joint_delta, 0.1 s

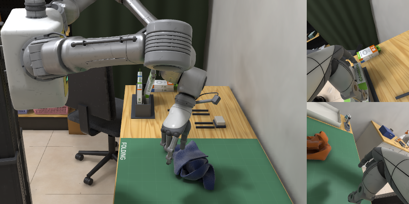R joints 96 69 -109 129 107 -92 -152, 446 -338 1014, -1 0 -100, -72 -70 1, 53, tips 11 4 134, 16 99 135, 7 47 80, -11 44 71. L joints 96 71 -112 114 -114 84 -29, 542 376 1009, 17 -2 -98, -13 -99 0, 54, tips 11 -5 134, 17 -102 136, 7 -47 74, -11 -45 65. Torso joints 794. Base. Camera 143 -1241 1636, 22 88 -43, 97 -23 2

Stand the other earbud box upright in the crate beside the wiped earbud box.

Rt500500500i500499500m500500500r500500500 L499502499505498500503485t499495500i500504500m500500500r500500500 B500500500
